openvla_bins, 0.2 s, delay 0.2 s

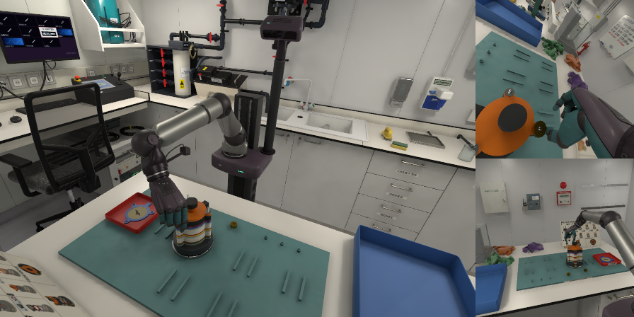R -174 182 656, -7 88 48, 66 40 -64, 21, tips 12 23 123, 15 75 125, 6 44 74, -10 40 66, -21 39 60. Base. Camera 661, 6 -88 -47

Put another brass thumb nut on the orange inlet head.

132 123 137 128 128 128 65 128 128 128 128 128 128 128 128 128 128 128 128 128 128 128 128 128 128
